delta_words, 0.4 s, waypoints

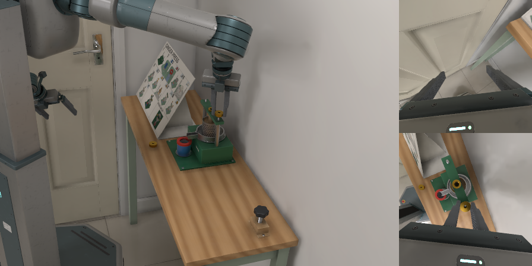R 117 839 1540, 3 98 18, 98 1 -21, 31. L -569 1071 1877, 29 81 50, 96 -27 -12, 128. Base. Camera 1059, 3 52 85, 100 -5 0

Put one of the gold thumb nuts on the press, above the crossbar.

R down 12 tipaway 0 close 4 L left 1 tipaway 1 B500500500
